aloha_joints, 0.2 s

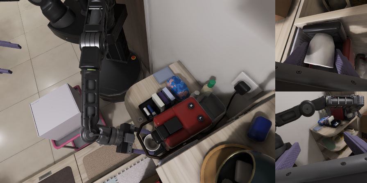R joints 56 53 71 94 5 70 94, 485 -51 291, -21 94 -27, 98 18 -13, 110. L joints 15 76 -12 29 -66 74 105, 633 592 67, -15 81 -57, -98 -17 0, 67. Torso joints 507. Camera 687 636 733, -37 -23 -90, -29 95 -13
[0.262, 1.332, -0.210, 0.511, -1.154, 1.299, 1.835, 0.61, 0.972, 0.932, 1.244, 1.649, 0.092, 1.228, 1.647, 1.00, 0.507]

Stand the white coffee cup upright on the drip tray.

[0.260, 1.328, -0.210, 0.520, -1.155, 1.297, 1.839, 0.72, 0.973, 0.932, 1.244, 1.649, 0.092, 1.228, 1.647, 1.00, 0.507]
